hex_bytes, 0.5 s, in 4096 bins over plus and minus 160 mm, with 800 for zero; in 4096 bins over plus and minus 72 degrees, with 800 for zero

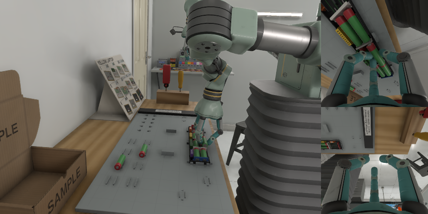R 146 86 1206, 0 100 0, 58 0 82, 28, tips 0 -22 147, 20 11 147, -19 11 147. L 157 335 778, -11 99 0, 99 11 -9, 13, tips 0 21 147, 8 -9 143, -8 -9 143. Base. Camera 376, 1 27 96, 100 -3 0

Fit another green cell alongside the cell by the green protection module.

800800800800800800CD7800800800800800800800800800801803833800800800FFF8007E37F57EA8127EE81680C7EF800800800
